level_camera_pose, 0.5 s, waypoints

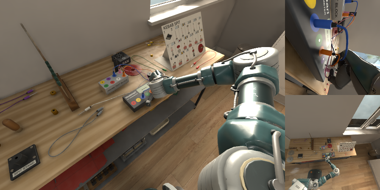R 116 534 568, 62 59 52, -64 0 77, 1, tips 17 34 106, 19 57 108, 6 45 63, -10 43 56, -22 42 51. Base. Camera 595, 0 76 65, 100 0 0
R529634392562559552436500577001t500500500i500500500m500500500r500500500l500500500 B500500500

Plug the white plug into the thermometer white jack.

R529634392562559552436500577000t501506497i501492496r500499500l501499501
